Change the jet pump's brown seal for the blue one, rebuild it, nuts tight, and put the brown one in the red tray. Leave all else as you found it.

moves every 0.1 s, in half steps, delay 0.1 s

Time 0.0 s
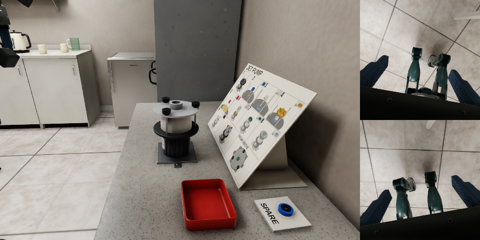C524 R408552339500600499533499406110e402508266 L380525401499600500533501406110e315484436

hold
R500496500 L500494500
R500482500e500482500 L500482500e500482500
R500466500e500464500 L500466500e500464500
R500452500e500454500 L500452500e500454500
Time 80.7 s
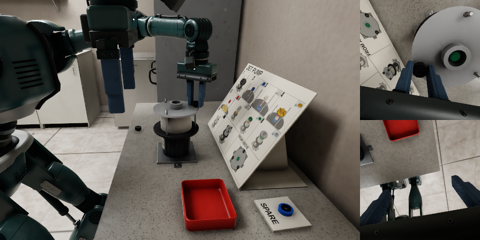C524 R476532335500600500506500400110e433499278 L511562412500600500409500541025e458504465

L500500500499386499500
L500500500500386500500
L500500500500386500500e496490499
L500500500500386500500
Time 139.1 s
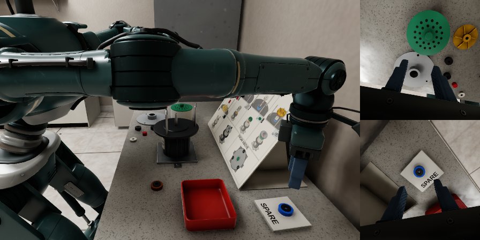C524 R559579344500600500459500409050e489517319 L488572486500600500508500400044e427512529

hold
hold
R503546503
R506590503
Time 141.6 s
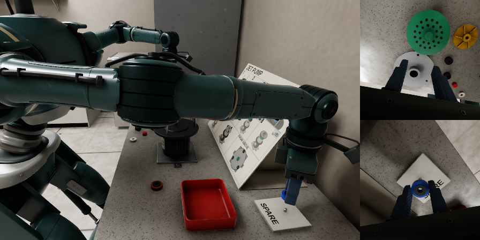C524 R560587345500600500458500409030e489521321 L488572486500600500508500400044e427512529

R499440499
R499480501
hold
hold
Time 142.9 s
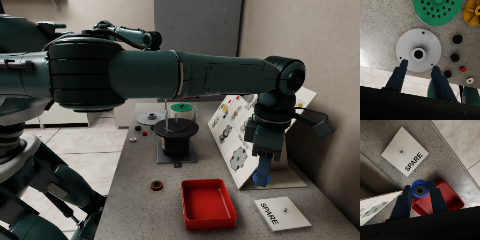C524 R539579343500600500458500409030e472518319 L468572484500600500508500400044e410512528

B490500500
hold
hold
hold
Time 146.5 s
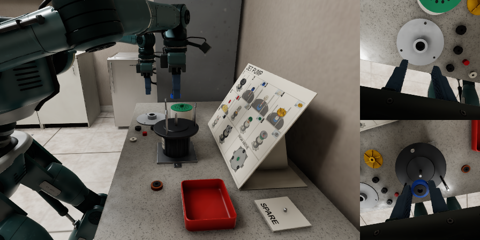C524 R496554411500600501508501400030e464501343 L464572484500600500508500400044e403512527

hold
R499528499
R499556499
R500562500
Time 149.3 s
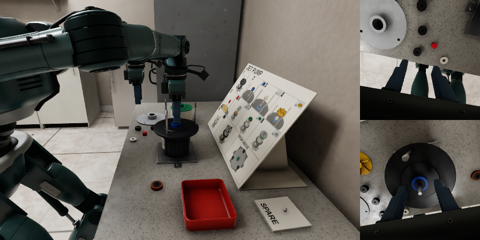C524 R496571411500600500508500400050e466510343 L458572450500600501508501400044e422504517

R496418480 L485554412
R489424458 L488574430
R481450432 L494584459e549528458
R477480412 L498578485
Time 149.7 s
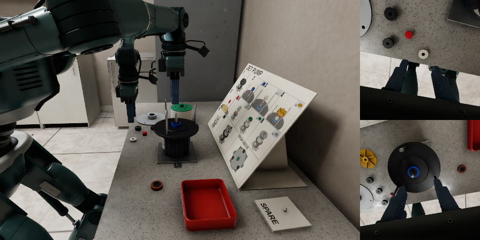C524 R495555405500600500508500400050e465502338 L454585433499600500508500400044e439505504

R473496404 L500548497
R473500401 L500518500
R473500401e469498405 L500502500501500499500
R473500401e462498407
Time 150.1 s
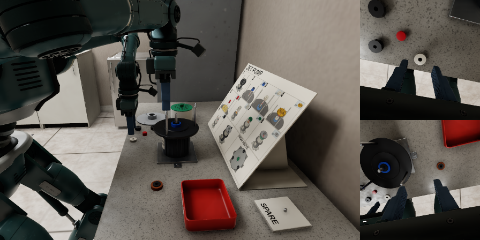C524 R489553384500600500508500400050e461500317 L454593432500600500508500400044e443509500

R473500401
R475502399
R476502401
R475500402
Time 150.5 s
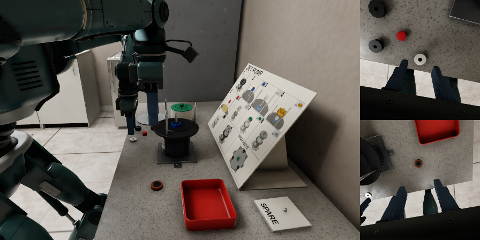C524 R484553363500600500508500400050e452501298 L454593432500600500508500400044e443509500

R473500401
R473500404e434514433
R477500412
R480500429
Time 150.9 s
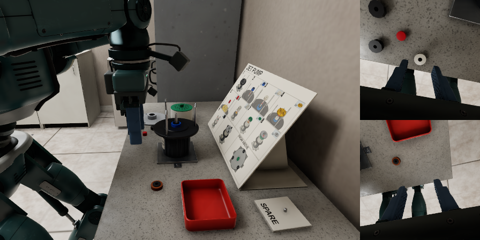C524 R477553340500600500508500400050e435506278 L454593432500600500508500400044e443509500

R489500458
hold
hold
hold
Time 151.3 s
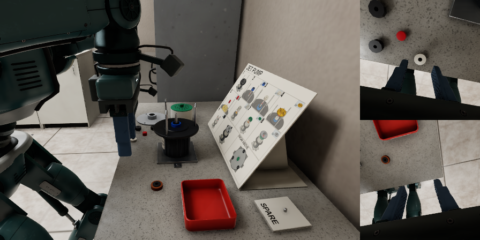C524 R476553335499600500508500400050e431508275 L454593432500600500508500400044e443509500

hold
hold
L501500501
L503500503
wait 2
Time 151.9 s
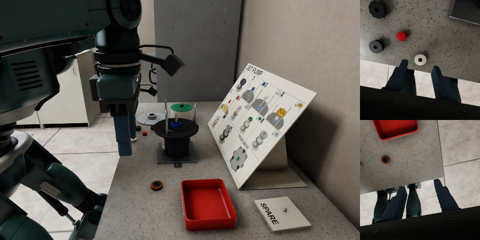C524 R476553335499600500508500400050e432508275 L454593432500600500507500400044e443509500

hold
L500534500
L499562499
L499554499
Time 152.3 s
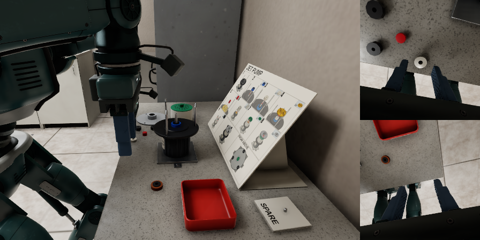C524 R476553335499600500508500400050e432508275 L454600432500600500508500400044e444513499

L501526499
L501510499
hold
hold
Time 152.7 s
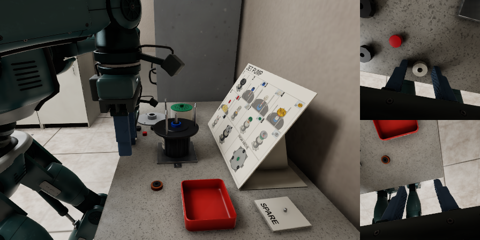C524 R476553335499600500508500400050e432508275 L454604432500600500508500400044e445515499

L500498500500500500460
L500498500500500500460
L500500500500500500461
hold
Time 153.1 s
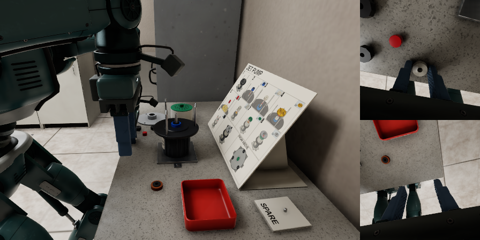C524 R476553335499600500508500400050e432508275 L454603432500600500508500400026e445515499

hold
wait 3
L500466500
L501430499
L503408497e481448512
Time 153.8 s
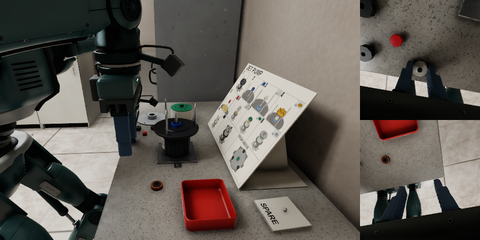C524 R476553335499600500508500400050e432508275 L455599432500600500508500400025e443511500

L505400497499500501500e478440507
L511398494
L516400491
L526404486
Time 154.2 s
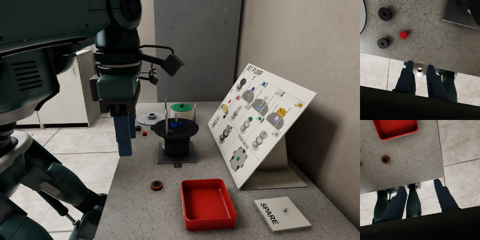C524 R476553335499600500508500400050e432508275 L456578431500600500508500400025e439500501

L536408481
L551418473
L565434467
L579458460e530482446
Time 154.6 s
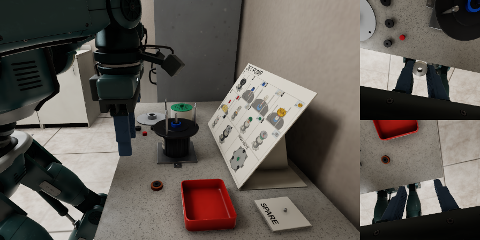C524 R476553335499600500508500400050e432508275 L465559426499600500508500400025e441494495

L587480457e535492437
L591492455e539504433
L591500458e537512431
L583502461
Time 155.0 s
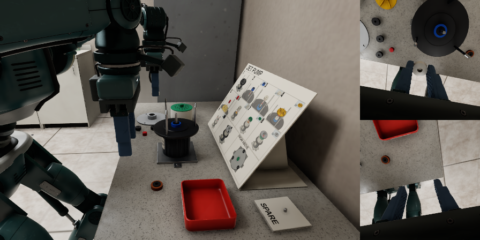C524 R476553335499600500508500400050e432508275 L481554418499600500508500400025e447493484

L568502467
R500500500 L539502481
L515502495500500497500
hold
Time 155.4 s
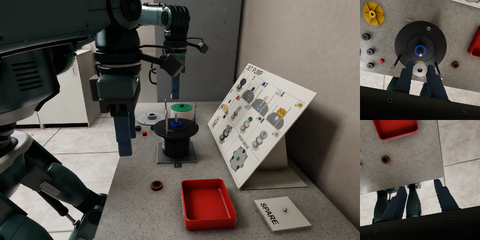C524 R476553334499600500508500400050e432508275 L495554411499600500508500400025e452496473

hold
L500530500
L500556500
L500562500
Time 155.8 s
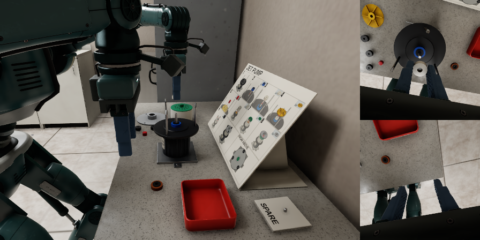C524 R476553335499600500508500400050e432508275 L495556411500600500508500400025e453497473

L500548500e506516500
L500534500
L500524500
L500520500
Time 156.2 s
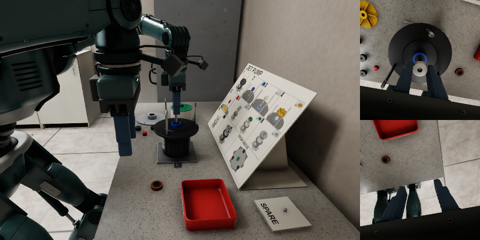C524 R476553335499600500508500400050e432508275 L495567411500600500508500400025e454501473

L500520500
L500514500
hold
hold
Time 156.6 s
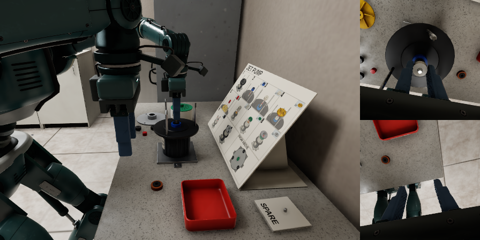C524 R476553335499600500508500400050e432508275 L495571411500600500508500400025e455503473

hold
L500512500
L500524500
L499524501
L500514500
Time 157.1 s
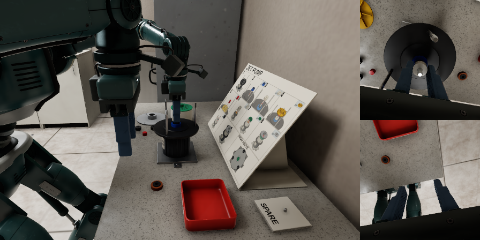C524 R476553335499600500508500400050e432508275 L495575411500600500508500400025e455505473

L500506500
hold
hold
L500504500500500500519
